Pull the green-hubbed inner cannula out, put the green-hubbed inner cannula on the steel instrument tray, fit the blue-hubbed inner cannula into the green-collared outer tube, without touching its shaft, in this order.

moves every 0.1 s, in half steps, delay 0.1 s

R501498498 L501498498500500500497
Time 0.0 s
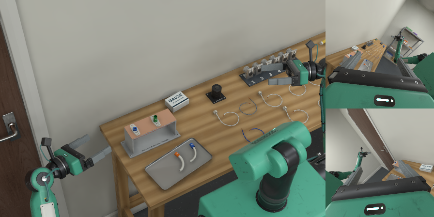C549 R591813562400507495498539592110e662889519 L456826500574507567564462433110e436874389

L504500501496498499500
L512502504489496498492
L524508511481490499500
L538516522473484501491
L553526529469482503500
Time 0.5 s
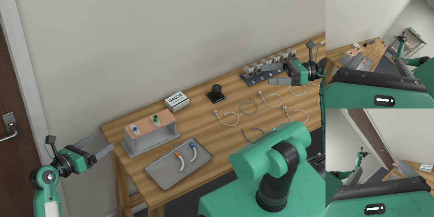C549 R591813562400507495498539592110e662889519 L460828503570515570568453443090e434870387

L562534533469480506490
L567540537472478510500
L574548541472478512491e481474535
L578554542476478513500e490492556
L578556542478480514491e499508572
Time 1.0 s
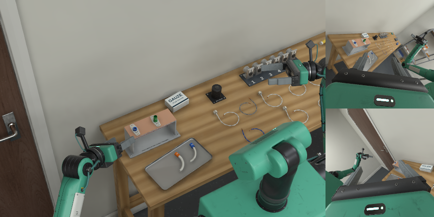C549 R591813562400507495498539592110e662889519 L478840514554539575580448470071e428862393

L576556541481480514500
R502498497 L576558541483482515492
L576560541484482516500
L575560539484482516492
L572562537487482515500
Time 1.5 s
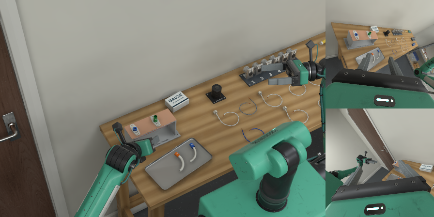C549 R591813562400507495498539592110e662889519 L498856525535557575589456492046e434870416

L570562539489482516492
L570564539489482516500
L568564539490480518494
L566564538492480519500
L566566538493480517500
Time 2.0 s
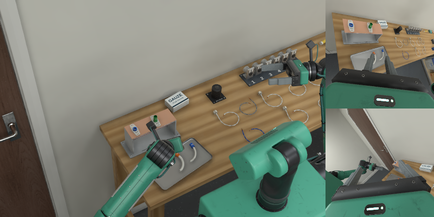C549 R591813562400507495498539592110e662889519 L518875537510568573595471514032e451880439

L563566539493480517500
L560566539492480519500e558500574
L559568541494478520500e523440601
L554568542495476521500e511400617
L544568542495474521500e534404616
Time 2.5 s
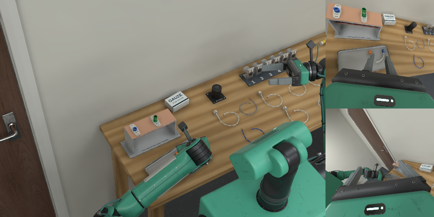C549 R591813562400507495498539592110e662889519 L534893549483571568593489534032e463873463

L539566542497472522500e564432600
R501498496 L532562542497472522500e580456582
L523556540500476522500e584470565
L509544533501484516500e561480542
L499532523504492508500e532484524
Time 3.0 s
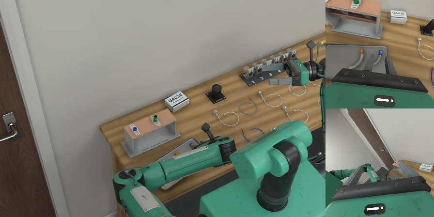C549 R592813562400506495498539592110e662889519 L540908559458567561585505553032e481861482

L495518514506498502500e511486512
Le502494504
hold
hold
L499498497
hold
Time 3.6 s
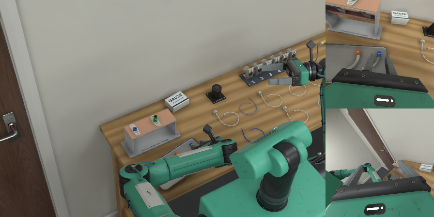C549 R591813562400507495498539592110e662889519 L540911561457565563584504553032e482859484

hold
L499496494
hold
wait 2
L493508503499500502496
L489516509499500502493e503490507
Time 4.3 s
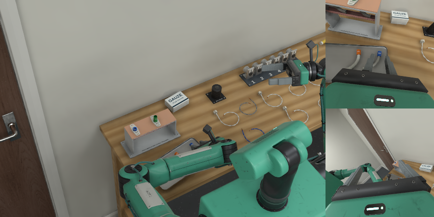C549 R591813562400507495498539592110e662889519 L540910561457565563584505553032e482859484

L487522515e504478512
L485522519e504472515
L488518514e504476512
L492510509e503482509
Le502490504
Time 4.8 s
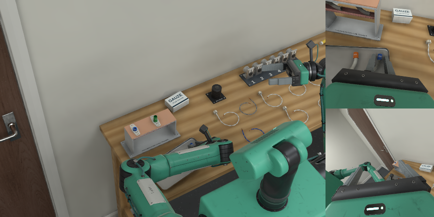C549 R591813562400507495498539592110e662889519 L536917566457565562584505553025e483854487

hold
hold
hold
L498500499e502494504
L498502499e503488507
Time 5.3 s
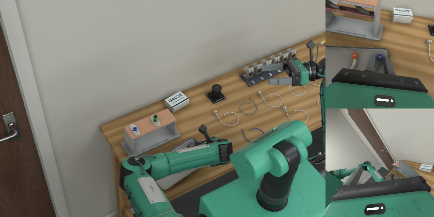C549 R591813562400507495498539592110e662889519 L536917566457565562584505553025e483853487

L498500499503500499500e502492504
L499498497e502496501
hold
hold
L499498497500500500475
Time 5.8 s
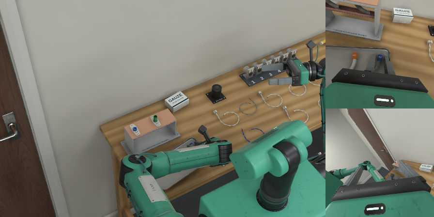C549 R591813562400507495498539592110e662889519 L536917566457565563584505553023e483851488

hold
hold
hold
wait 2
L498488496493500495500e495480507
L497474493487500491500e486454513
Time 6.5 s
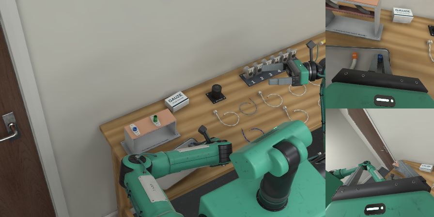C549 R591813562400507495498539592110e662889519 L536917566457566562585505553013e482850488

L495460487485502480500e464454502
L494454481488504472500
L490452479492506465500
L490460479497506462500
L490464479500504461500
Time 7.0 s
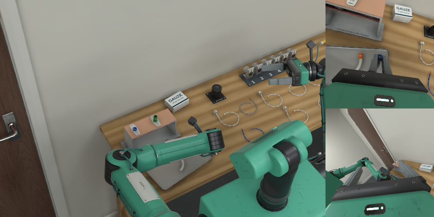C549 R591813562400507495498539592110e662889519 L534906562478580556586488550013e468842484

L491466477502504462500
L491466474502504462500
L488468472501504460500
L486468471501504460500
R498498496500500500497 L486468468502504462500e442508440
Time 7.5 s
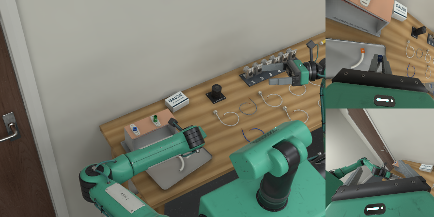C549 R591813562400507495498539592110e662889519 L531896554512581557576455546013e450845470

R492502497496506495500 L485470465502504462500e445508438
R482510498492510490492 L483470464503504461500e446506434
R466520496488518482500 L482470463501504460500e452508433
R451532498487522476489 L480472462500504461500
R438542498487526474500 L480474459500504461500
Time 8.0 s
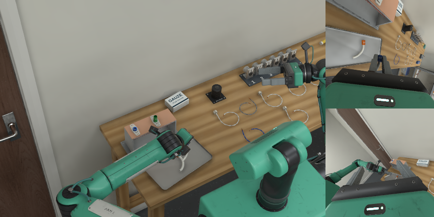C549 R585818562402518506514545588088e666887519 L527890546539572557560433544013e437847452

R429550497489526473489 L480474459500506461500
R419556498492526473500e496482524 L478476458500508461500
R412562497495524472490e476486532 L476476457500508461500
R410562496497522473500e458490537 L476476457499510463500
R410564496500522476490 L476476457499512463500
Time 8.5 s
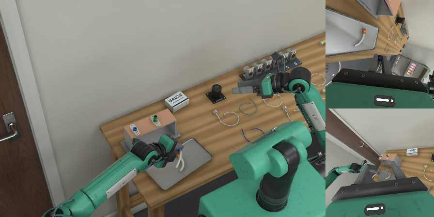C549 R563833563413542525544544578067e663883525 L521883536565555553536417541013e428847433

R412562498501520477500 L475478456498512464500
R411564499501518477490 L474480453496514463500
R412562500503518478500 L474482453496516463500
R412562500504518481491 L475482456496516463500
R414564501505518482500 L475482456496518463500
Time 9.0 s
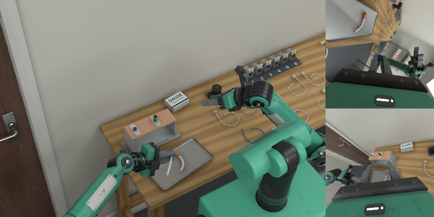C549 R540850564428558540564532569038e644885532 L514879524585532543513410541013e427858416

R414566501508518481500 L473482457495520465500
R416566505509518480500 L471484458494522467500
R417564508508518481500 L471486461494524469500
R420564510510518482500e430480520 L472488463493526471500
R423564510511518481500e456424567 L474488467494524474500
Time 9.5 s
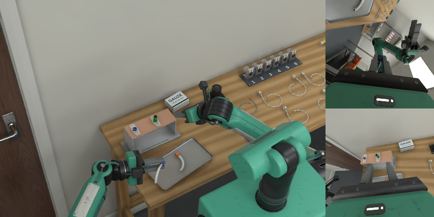C549 R517868566447565554579515559038e623885533 L505875514597507523495411545013e431866410

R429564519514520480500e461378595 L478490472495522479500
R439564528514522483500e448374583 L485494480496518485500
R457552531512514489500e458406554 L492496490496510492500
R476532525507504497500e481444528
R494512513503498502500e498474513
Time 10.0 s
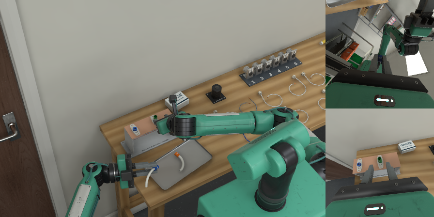C549 R502882572463563568588499548038e614861550 L501874510599496511491414550013e432867412

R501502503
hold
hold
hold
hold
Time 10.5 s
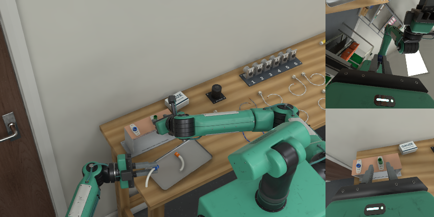C549 R502883572462563568587500549038e614860551 L501874510599496511491414550013e432867412

R504498498 L506498499
R504496498 L507498500
R504496498
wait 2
R498504506500502500496e496492502
R495510514498502499490e494484505
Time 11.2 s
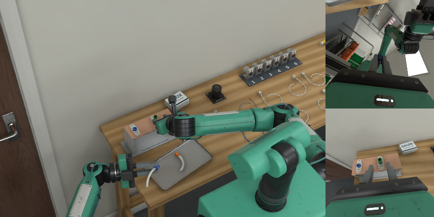C549 R502883573462563568587500549034e614859551 L501874510599496511491414550013e432867412

R491516520e490476510
R489520524e489474512
R491518523e493482507
R493514517
R496510509
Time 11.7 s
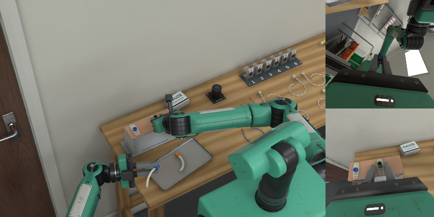C549 R499888579463563568588500548028e612855553 L501874510599496511491414550013e432867412

R498506506500500500497
R499502504500500500497
hold
hold
hold
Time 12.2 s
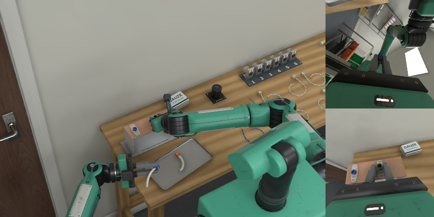C549 R498889580463564568588500548025e611855552 L501874510599496511491414550013e432867412

hold
hold
R503498499500500500475
hold
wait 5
R503494499499500502500 L504502501507498505500
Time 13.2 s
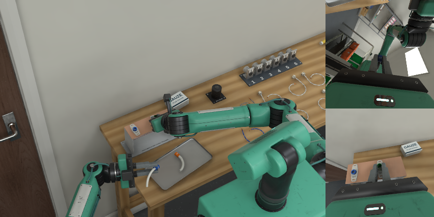C549 R498889580463564568587500548013e611855552 L501874510599496511491414550013e432867412

R504492498497500505500 L505506503513494509500
R504488498496500509500 L504510508520488514500
R506486499493502514500 L506514509525484520500
R506482499490502522500 L506516512527484524500
R507480500486500527500 L507518515527486524500
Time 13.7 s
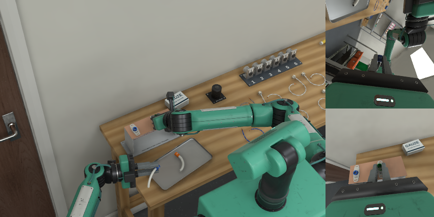C549 R499887580456564563587513547013e616857552 L502877513597507521500405532013e431867409

R509480501484500530500 L509520518527488524500
R511480502484500533500 L509520518528488527500
R511480502483500535500 L510520521528488527500
R512480504483500535500e545516492 L510522521527488528500
R512482504482502536500e543516491 L510522524525490527500
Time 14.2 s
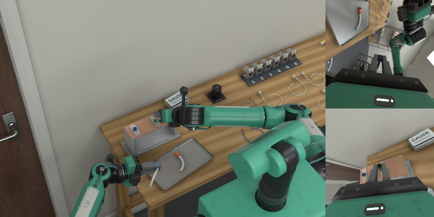C549 R501883581438557553578545543013e628862550 L504883518591522535520402509013e431867408

R512482504481502535500e541520487 L509522526525490527500
R514484505482500534500 L509522526524492529500
R514484505483500535500 L511524527524494531500
R514486505482500536500 L511524527523494533500
R515486506482502536500 L512524528523494533500
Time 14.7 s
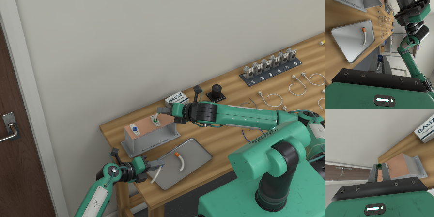C549 R504880583422543545559574532013e639868546 L506890526581535548545411490013e431867411

R517488504481502535500e529526479 L511524527522494532500
R517490504482500534500e526528477 L511526527521496534500
R515490506481500535500e519542465 L510526528521496534500
R515490506481502535500e510556454 L510524528518498534500
R515492506482502536500e505558450 L511524527518498534500
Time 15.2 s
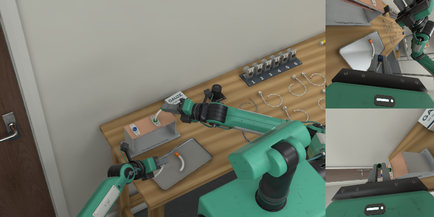C549 R508879585410522539530594515013e645878537 L509897535565548559571434476013e431865418

R517492507483502535500e503552453 L509526526517500536500
R515492506483502532500e502536465 L510528524515500537500
R514494505486500527500e505518479 L509528526515500537500
R511488502491500520500e503506492 L509526526514500536500
R507480500493500514500 L509526523511500537500
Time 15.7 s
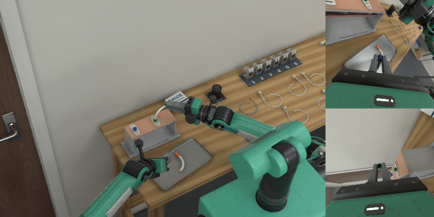C549 R511877586407505538507600504013e647886529 L511904541549557566587462469013e434867426

R503478499494500508500 L508528520510502538500
R503482499497500505500 L507526517510502538500
L507526517510502538500
L509526516509504536500
L506524512504502522500
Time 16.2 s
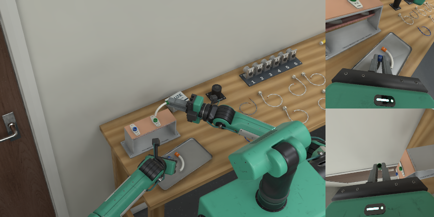C549 R511873587407502537502600501013e647886529 L513912546530564571593496465013e441873433

L504520508500500510500
R499496497 L503510502
L501502498
hold
hold
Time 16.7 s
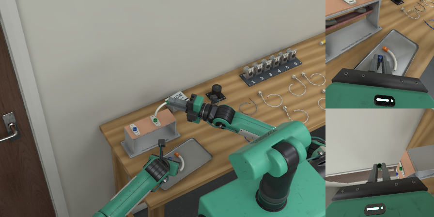C549 R511873587407502537502600501013e647886529 L514915548527565571594500465013e443874434

hold
hold
L498498499
L497498498
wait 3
L501500498
L501504498
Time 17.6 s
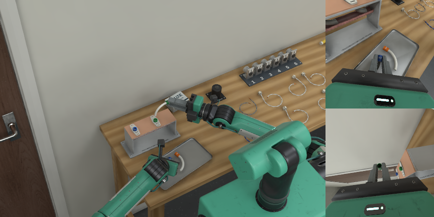C549 R511873587407502537502600501013e647886529 L513915548527565571594500465013e443874434

L501508498
L501508498
L501508498
L499506497
L499506497
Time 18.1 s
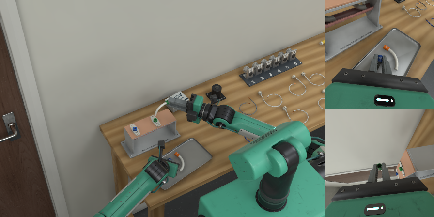C549 R511873587407502537502600501013e647886529 L513917548527565571594500465013e443875434

L499506497
L501498498
hold
hold
hold
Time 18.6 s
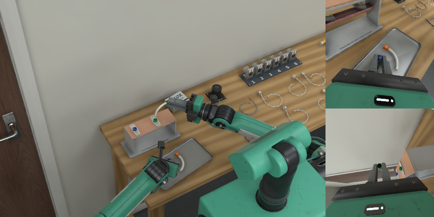C549 R511873587407502537502600501013e647886529 L514917548527565571594500465013e443875434

hold
hold
R505498489492498497500
R511496481486496493500 L499496497500500500510
R519498472477494487500 L499496497500500500506
R524502465470492484500 L501496498500500500505
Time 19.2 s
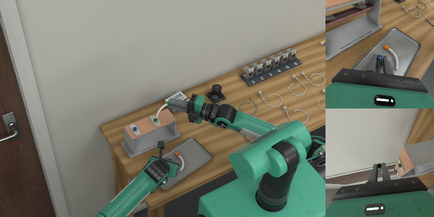C549 R513873584407510535507599491013e650884530 L513917547527565571594500465019e443875433

R526506462464492482500
R527510465465492481500e530458528
R527514468465490481500 L499498497
R526518469465490481500 L499496494
R528522470468492480500 L499496494503502499500
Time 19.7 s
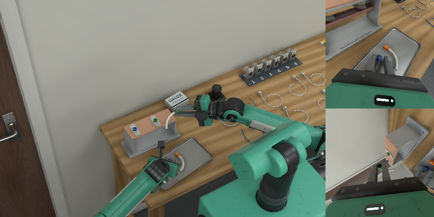C549 R521877574409537519527587459013e658875536 L513916547527565571593500464024e443875433

R527526472469494478500 L499496494
R527528475467494477500
R527532475467494477500
R528536478468494476500
R526536479468496476500
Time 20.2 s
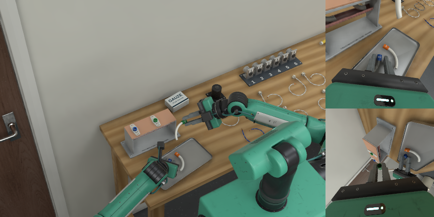C549 R527885569417556503543567440013e660870538 L513916547528565571593500464024e443875433

R525538481469496474500
R523540484470496472500
R523542484470498472500
R522542486472498471500
R521542488474498470500
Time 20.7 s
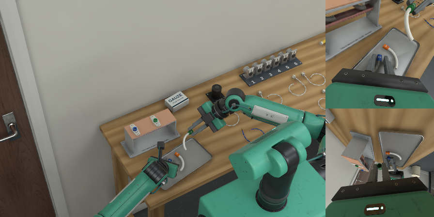C549 R534896565433572483557536426013e657868541 L513916547528565571593500464024e443875433

R517544490476500469500
R514544490476500469500
R513544492477500467500
R510544492478500468500
R508542496482500470500
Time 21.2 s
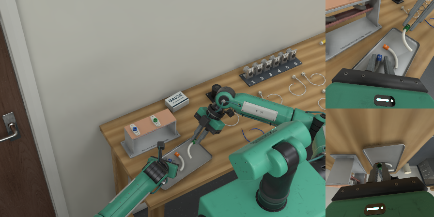C549 R537910563457583464563498422013e647867545 L513916547528565571593500464024e443875433

R505536496489500480500
R502526497
hold
R501502498
hold
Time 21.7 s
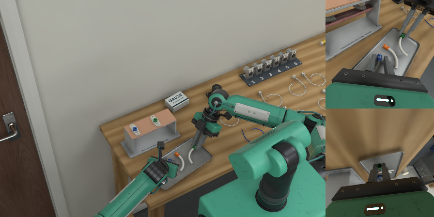C549 R538915563462584461562492422013e643868545 L513916547528565571593500464024e443875433

hold
R501498498
hold
R501500498
R499504497
R499510497
R501510498
R501510498
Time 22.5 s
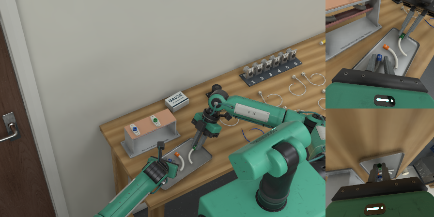C549 R538916563462584461562492422013e643869545 L513916547528565571593500464024e443875433

R499508497
R499508497
R499498497
hold
hold
